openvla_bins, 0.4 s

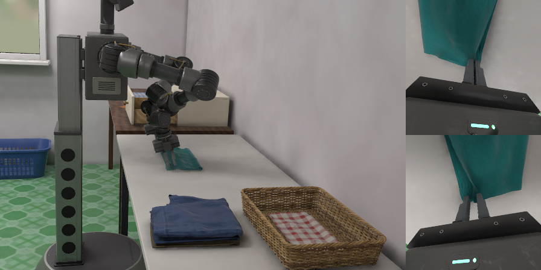R -141 127 2076, 21 93 30, 95 -27 15, 17. L -213 53 2350, 23 95 22, -95 27 -17, 2. Base. Camera 666, 6 -97 -24

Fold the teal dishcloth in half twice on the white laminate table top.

126 129 128 124 123 145 67 124 129 127 127 125 148 64 128 128 128
